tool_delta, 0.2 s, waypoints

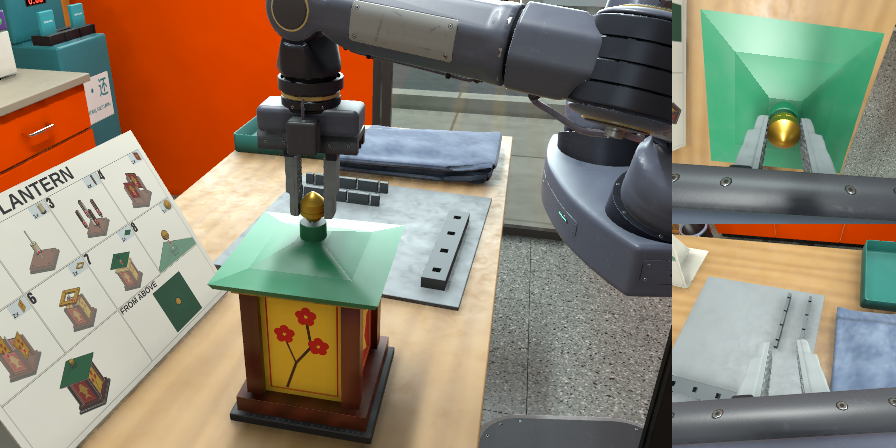R 202 235 1264, -71 71 2, 2 0 100, 24. L -29 316 679, -1 100 0, 98 1 -21, 29. Base. Camera 582, 0 45 89, 100 1 0

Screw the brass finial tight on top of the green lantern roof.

R500500500499500500500 L500500500500500555489 B500500500
